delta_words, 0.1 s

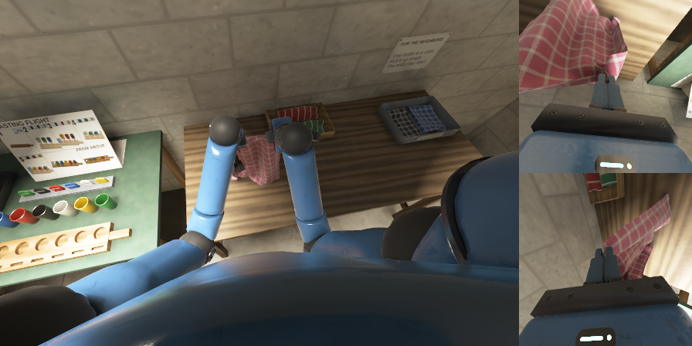R 52 534 446, -14 72 68, 15 69 -70, 6. L -97 582 427, -7 89 45, -98 2 -19, 5. Base. Camera 932, 0 88 48, 100 0 0

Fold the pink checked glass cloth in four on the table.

R right 2 up 2 tipaway 0 close 2 L left 4 down 4 ccw 1 tipleft 1 close 1 B500500500
